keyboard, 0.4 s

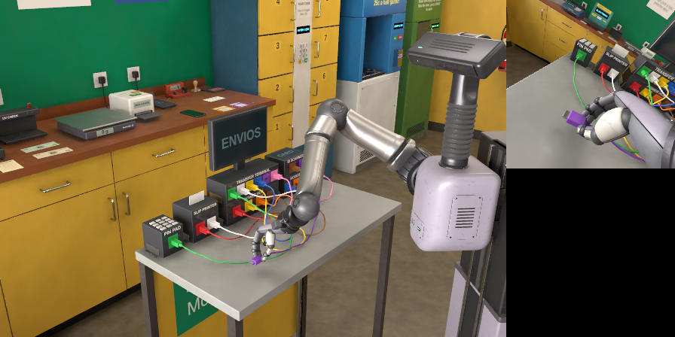R 13 715 1189, -28 94 -21, -61 0 79, 11, tips 12 26 104, 20 50 105, 6 48 105, -8 34 49. Base. Camera 1617, 0 36 93, 100 1 0

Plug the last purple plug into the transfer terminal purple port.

> d8 r52 w24 e11 x11 ring 0 1 -2
